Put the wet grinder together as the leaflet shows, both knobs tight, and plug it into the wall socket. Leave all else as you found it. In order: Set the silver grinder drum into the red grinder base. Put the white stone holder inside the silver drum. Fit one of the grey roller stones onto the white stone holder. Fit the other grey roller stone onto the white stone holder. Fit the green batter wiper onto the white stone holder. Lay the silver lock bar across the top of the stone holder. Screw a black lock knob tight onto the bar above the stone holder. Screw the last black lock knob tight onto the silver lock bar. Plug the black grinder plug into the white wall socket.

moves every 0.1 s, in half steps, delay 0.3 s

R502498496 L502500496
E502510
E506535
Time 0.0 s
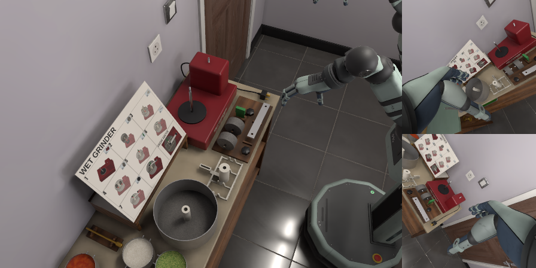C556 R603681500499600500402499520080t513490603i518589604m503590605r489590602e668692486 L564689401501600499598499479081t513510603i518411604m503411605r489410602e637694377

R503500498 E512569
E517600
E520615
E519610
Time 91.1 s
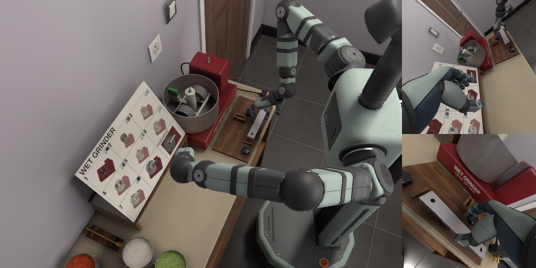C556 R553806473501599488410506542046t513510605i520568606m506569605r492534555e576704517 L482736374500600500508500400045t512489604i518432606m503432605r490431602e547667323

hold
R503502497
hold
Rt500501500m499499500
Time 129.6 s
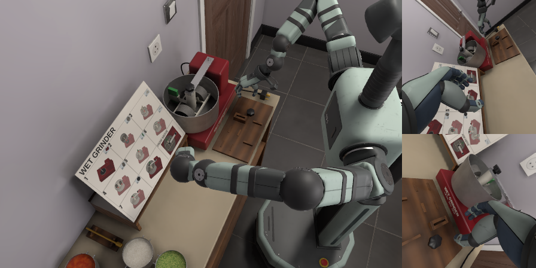C556 R539784485501600498400501504045t512510604i520568605m506568605r492534555e603690524 L483736374500600500508500400045t512489604i518432606m503432605r490431602e547667323

R510556498501500504500e575626500
R508538497e561596492
R506518498
hold
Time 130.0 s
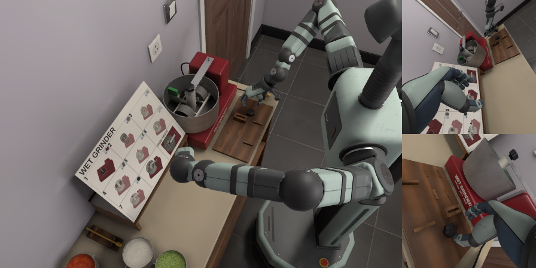C556 R545800485501600499400501504045t512510604i520568605m506568605r492534555e611708527 L482736374500600500508500400045t512489604i518432606m503432605r490431602e547667323

hold
hold
R502512499
R502526499
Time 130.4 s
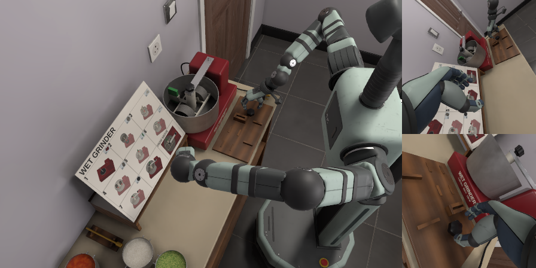C556 R546804485500600499400500504045t512510604i520568605m506568605r492534555e619720526 L483736374500600500508500400045t512489604i518432606m503432605r490431602e547667323

R504534499
R502534499
R502532499
R500524500
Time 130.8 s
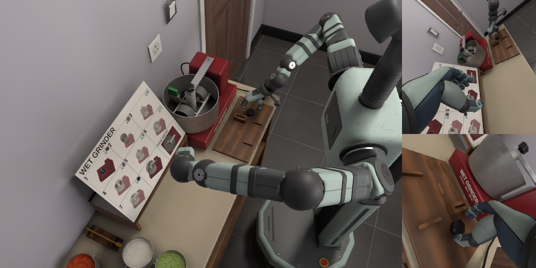C556 R545808485500600499400500504045t512510604i520568605m506568605r492534555e621725525 L483736374500600500508500400045t512489604i518432606m503432605r490431602e547667323

R502514499
hold
hold
R502498499
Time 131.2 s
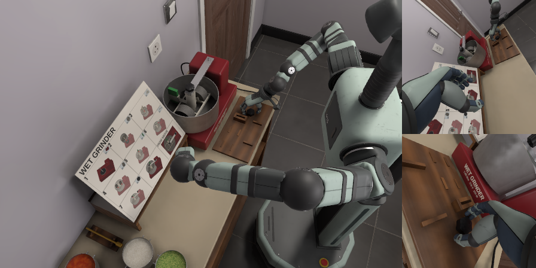C556 R545814485500600499400500504045t512510604i520568605m506568605r492534555e624733522 L483736374500600500508500400045t512489604i518432606m503432605r490431602e547667323

Rt500502501i499498501m500498500
Rt500506501i499495500m500495500
Rm500495500
Rt500505500i500495500m500495500
Rt500505500i500495500m500495500
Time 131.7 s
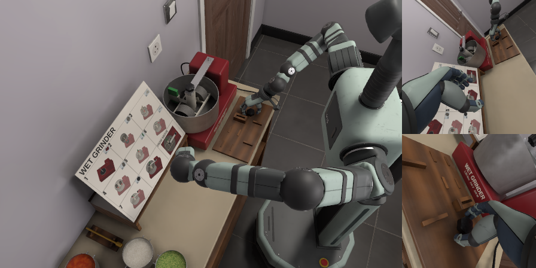C556 R545814485500600499400500504044t513511604i520568606m506567605r492534555e624734522 L483736374500600500508500400045t512489604i518432606m503432605r490431602e547667323

Rt500504500i500495500m500495500
Rt500500499i500495500m500499500
Rt500502499i500499500m500498499
Rt501510498i500497499m500496498r500500499
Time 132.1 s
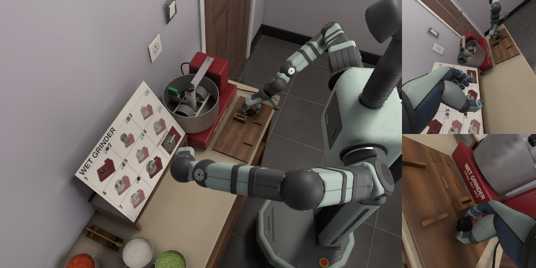C556 R545814485500600499400500504033t513516605i520561605m506562606r492534555e624734522 L483736374500600500508500400045t512489604i518432606m503432605r490431602e547667323

Rt501517497i500495499m500493498r500500497
Rt501520496i499492498m499492498
Rt501518496m499491497
R501494497i499491498m499490497r500500498
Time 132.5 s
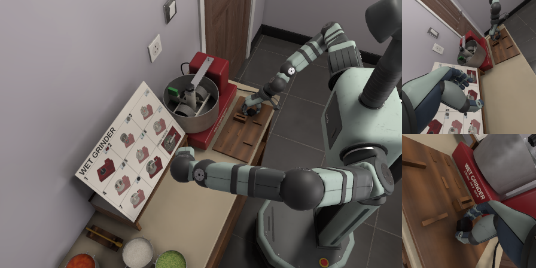C556 R545814485500600499400500504031t513516604i520559605m506561605r492534555e624734522 L483736374500600500508500400045t512489604i518432606m503432605r490431602e547667323

R503478497r500500498
R503460497500502500500m500490497r500500498
R502450499
R499446503r500500498
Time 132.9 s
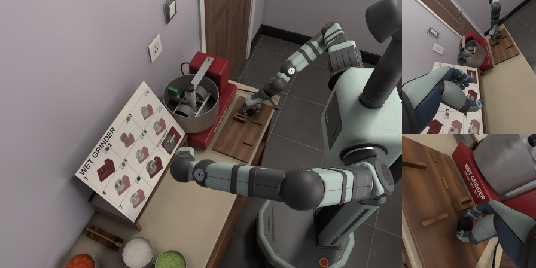C556 R545814485500600499400500504029t513518604i520559605m505561605r492534552e624734522 L483736374500600500508500400045t512489604i518432606m503432605r490431602e547667323

R498444505
R495440508e415362512
R490432514r500501498
R488424519e432356476
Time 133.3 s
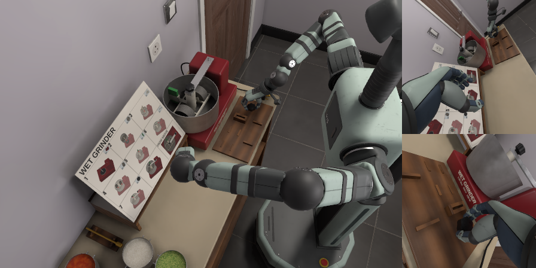C556 R545804486500600499400500505029t513518604i520559605m505561605r492534549e620722526 L483736374500600500508500400045t512489604i518432606m503432605r490431602e547667323

R488414526e447352455
R486402531e454342434
R480396533r500501499e462348414
R474398535500496500500e471370404
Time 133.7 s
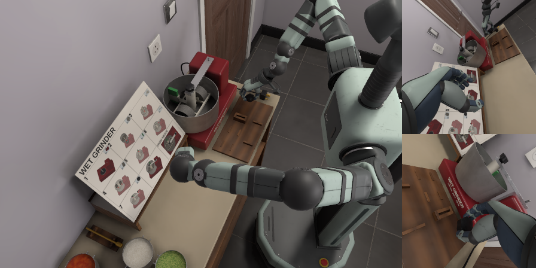C556 R542789489500600499400500505029t513518604i520559605m505561605r492535547e604693525 L482736374500600500508500400045t512489604i518432606m503432605r490431602e547667323

R461408540500488500500e473400408
R446420545500478500500e463434422
R433434550500468500500e453470447
R424446555500460500500e457502482
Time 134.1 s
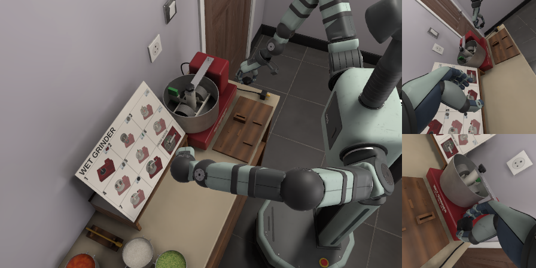C556 R537768496500600499400500503029t513518604i520559605m505561605r492536546e597662509 L483736374500600500508500400045t512489604i518432606m503432605r490431602e547667323

R428462552500464500500e465524509
R436476545500472500500e467532521
R442486538500482500500
R443494536501490502500
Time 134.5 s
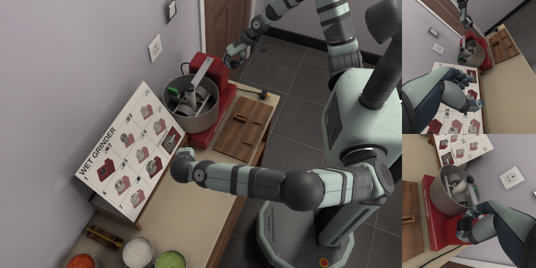C556 R522755507500600499402500479029t513518604i520559605m505561605r492536546e589654497 L482736374500600500508500400045t512489604i518432606m503432605r490431602e547667323

R444502533501496502500
R444506533
R451506529
R461504523
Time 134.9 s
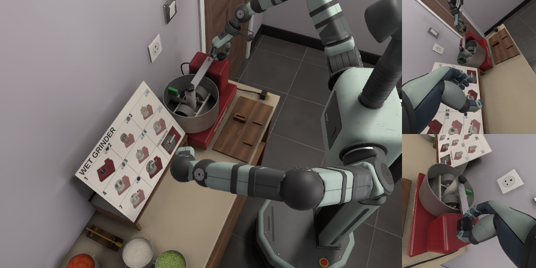C556 R509753515500600499405500468029t513518604i520559605m505561605r492536546e583661501 L483736374500600500508500400045t512489604i518432606m503432605r490431602e547667323

R478502515
hold
hold
hold
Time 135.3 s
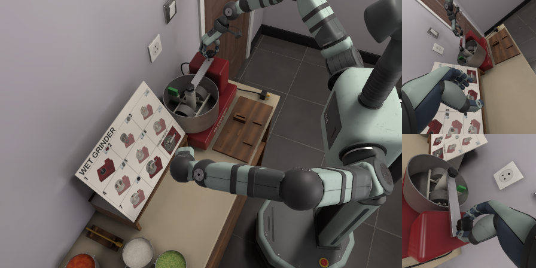C556 R499755521500600499405500468029t513518604i520559605m505561605r492536546e576669503 L482736374500600500508500400045t512489604i518432606m503432605r490431602e547667323

hold
R501498497
R500498496
hold
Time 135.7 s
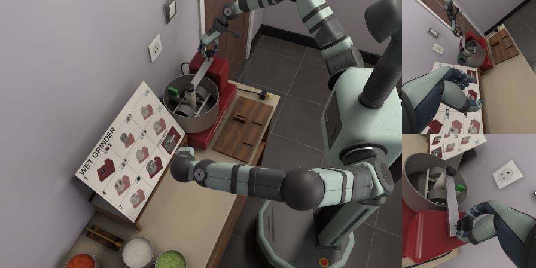C556 R499755522500600499405500468029t513518604i520559605m505561605r492536546e575670504 L483736374500600500508500400045t512489604i518432606m503432605r490431602e547667323

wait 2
R503498497
R502502495
R502504495498500501500
R502506495
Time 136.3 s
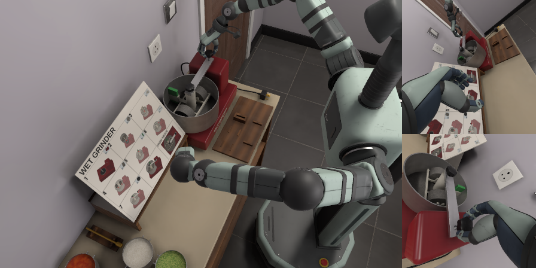C556 R499755521500600499405500468029t513518604i520559605m505561605r492536546e575670504 L483736374500600500508500400045t512489604i518432606m503432605r490431602e547667323

R503508497
R503508497
R503508497
R502510499
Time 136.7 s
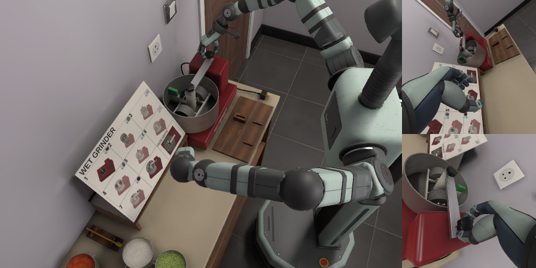C556 R499756521500600498405499468029t513518604i520559605m505561605r492536546e575670504 L483736374500600500508500400045t512489604i518432606m503432605r490431602e547667323

R502498499
hold
R504494499
Rt503518496i498491498
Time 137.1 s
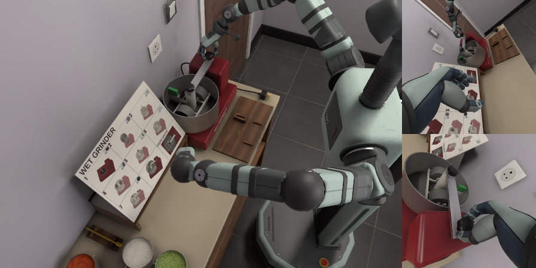C556 R498757521499600499405499468029t512518604i520559605m505560605r492536546e574671504 L483736374500600500508500400045t512489604i518432606m503432605r490431602e547667323

hold
hold
R503498497499500498500
R504498499499500496500
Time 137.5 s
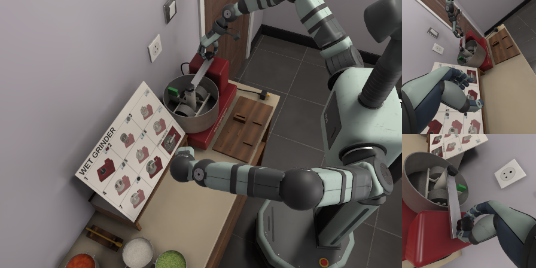C556 R498757521500600498405499468029t513518605i520559605m505561605r492536546e574671504 L483736374500600500508500400045t512489604i518432606m503432605r490431602e547667323

R504498499499500496500
R503502497499500496500
R503504497
R504506499
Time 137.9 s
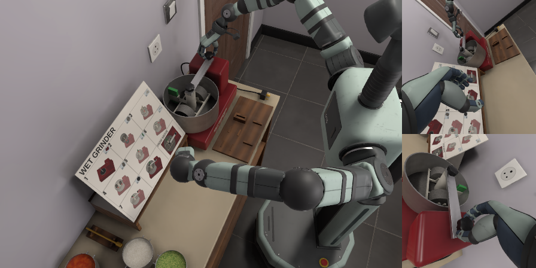C556 R498757521501600498405500468029t513518605i519559605m505561605r492536546e574671504 L482736374500600500508500400045t512489604i518432606m503432605r490431602e547667323

R504508499
R504510499
R504508499t501517496m501491498
hold
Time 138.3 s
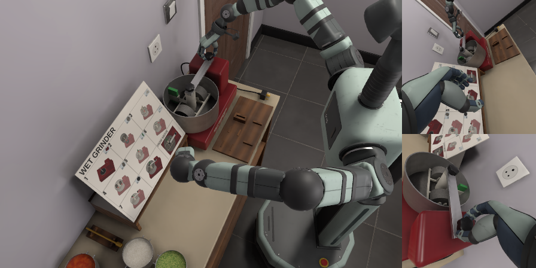C556 R498758521502600497405501468029t513518605i519559605m505561605r492536546e573672504 L483736374500600500508500400045t512489604i518432606m503432605r490431602e547667323

R503498497
R503498497
hold
hold
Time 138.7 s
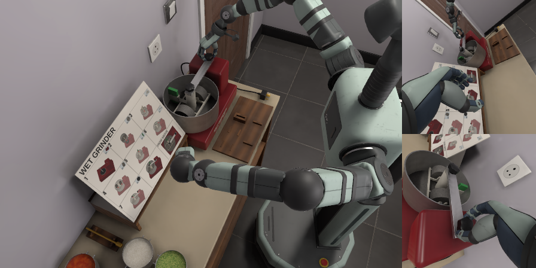C556 R498759521502600497405501468029t513518605i519559605m506561605r492536546e573673505 L483736374500600500508500400045t512489604i518432606m503432605r490431602e547667323

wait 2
R505498496499538498500
R506498498501576497500
R506498498505596496500
R506498498505598496500
R506498500504598494500
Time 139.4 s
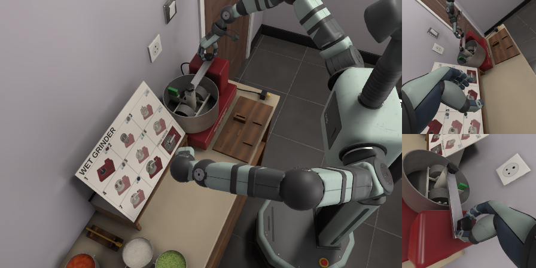C556 R498759521502600496403501477029t512518605i519559605m506561605r492536546e573671504 L482736374500600500508500400045t512489604i518432606m503432605r490431602e547667323

R508498499503592497500
R508498499503560497500
hold
R510498498499506498500m499489496
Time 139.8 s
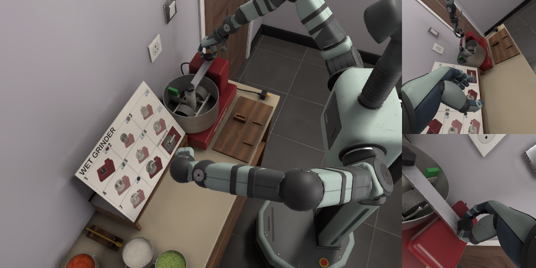C556 R498759521502600496410504543029t511519604i520559605m507562606r492536546e570663493 L482736374500600500508500400045t512489604i518432606m503432605r490431602e547667323

hold
hold
R509498497t501512497i499492498m499491498
R511498496t500504499i500497499m500497499
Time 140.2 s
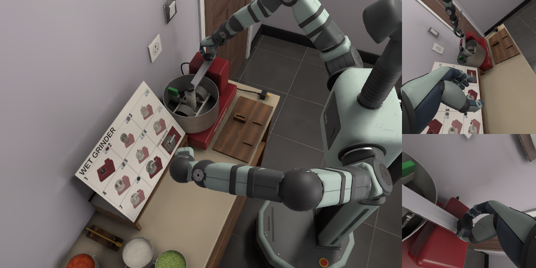C556 R498759521502600497425504566029t512519605i520560606m507562606r492536546e567662488 L482736374500600500508500400045t512489604i518432606m503432605r490431602e548667323

R514498493t500499500i500501500m500500501
R517498489m501500500
R519498487t500498500i499499500m500499500
R519500489t500498500i499497500m500497499
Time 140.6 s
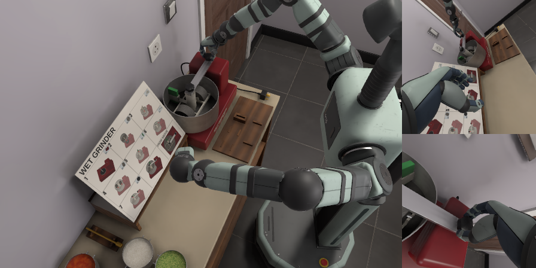C556 R498759521502600497425504566030t513520604i520562606m506564606r492536546e567662488 L482736374500600500508500400045t512489604i518432606m503432605r490431602e548667323

R529500498t500496500i498497499m499497499
R541500506t500493500i498498499m499498498r500499503
R549500505t500490500i498499499m498499498r500499504
R549500493i498493499m498500498r500500505
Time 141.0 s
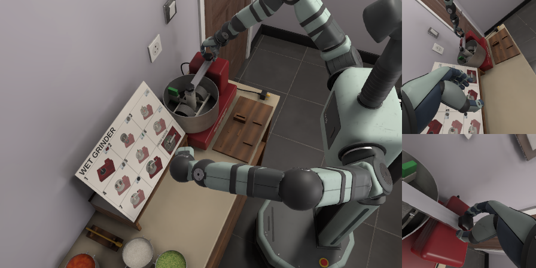C556 R500759519501600497425503566040t513518604i521570606m507572607r492536546e568661488 L482736374500600500508500400045t512489604i518432606m503432605r490431602e547667323

R536498476i498488500m499502500r500499505
R518496463i500486500m500500501r500499504
R496496455i501488501r500499504
R481498454i501492500m500499500
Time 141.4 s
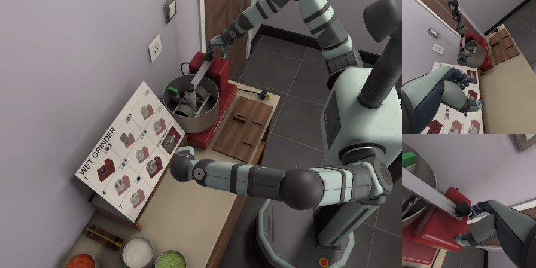C556 R508759521502600497425504566053t513509605i519578604m505571604r492535551e572658490 L483736375500600500508500400045t512489604i518432606m503432605r490431602e548667323

R468500459
R458504467i502501501
R451504477i503503501m504505501
R447504494i502505501m505512502
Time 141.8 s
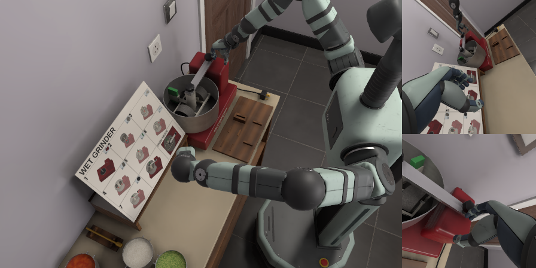C556 R509758514503600497426504567045t513508604i518564605m503568605r492534555e572656486 L483736374500600500508500400045t512489604i518432606m503432605r490431602e547667323

R458506520i501505500m504519503
R478508538i500504500m503522503
R504508545m501515501
R523498545m500509500
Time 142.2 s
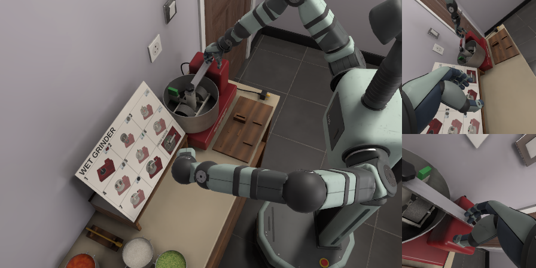C556 R501758509502600497425503566043t513508604i520567606m506560604r492534555e567659483 L483736373500600500508500400045t512489604i518432606m503432605r490431602e547667323

R535494532m499503500
R539496520m498495500
R541498506t500501500i497494500m498491500
R538498494i497489500
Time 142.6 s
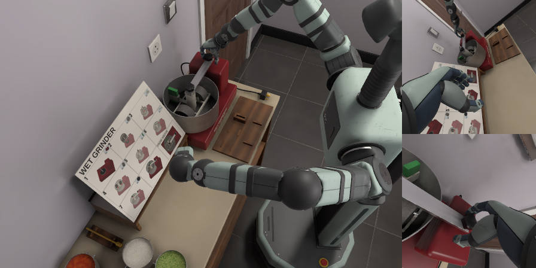C556 R500759519502600496425504566056t513507604i522573606m508580606r492534555e567661487 L482736375500600500508500400045t512489604i518432606m503432605r490431602e547667323

R532496478i497485500
R521496465i499484500
R502496452i500485500m500499500
R485498448i502489500
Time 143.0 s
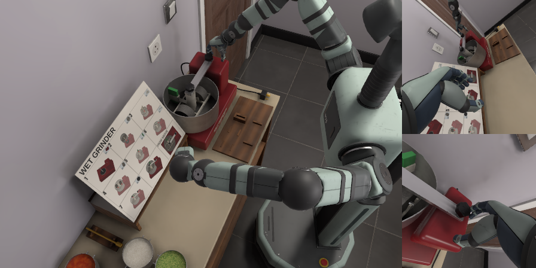C556 R508760521502600497425504566055t513508604i519580604m506572606r492534555e572659490 L482736375500600500508500400045t512489604i518432606m503432605r490431602e547667323

R468500454i503495500
R458504467i503500501
R449504478i501506501
R449506493i501507501m504512501
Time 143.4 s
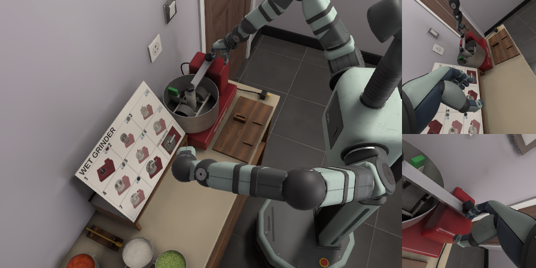C556 R509759514502600497426504567045t513508604i518563604m503569605r492534555e572657486 L483736374500600500508500400045t512489604i518432606m503432605r490431602e547667323

R458508518i500506500m504519502
R477512536m503522502
R502510546i500502500m501517501
R523502545m500511501
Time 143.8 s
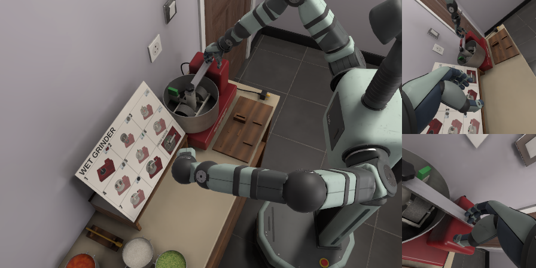C556 R501758510502600497425503566042t513508604i520568606m505559603r492534555e567659483 L483736373500600500508500400045t512489604i518432606m503432605r490431602e547667323

R536496534
R540496522m498496500
R541498508i498494500m498492500
R538498494i497489500m498491500
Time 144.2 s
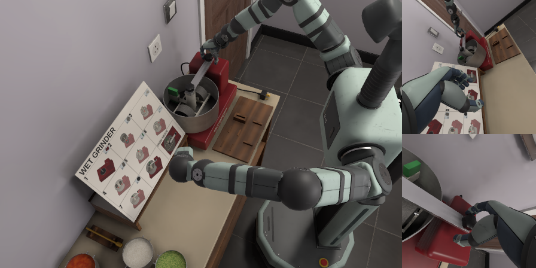C556 R500760519502600496425504566055t513508604i521573605m507580605r492534555e567661487 L482736375500600500508500400045t512489604i518432606m503432605r490431602e547667323

R526498490i498486500
Ri499485500
Ri500487500
Ri501491500
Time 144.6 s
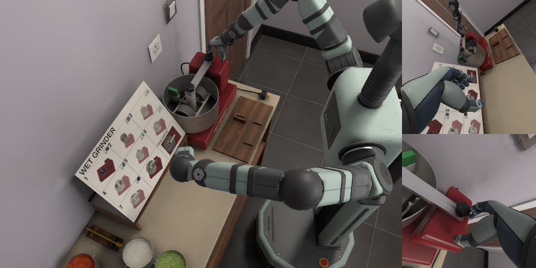C556 R508760521502600497425504566054t513508604i519578605m505572605r492534555e571659490 L482736375500600500508500400045t512489604i518432606m503432605r490431602e547667323

R498498488
R501498478
R504498464i502498501
R495498453i503500501
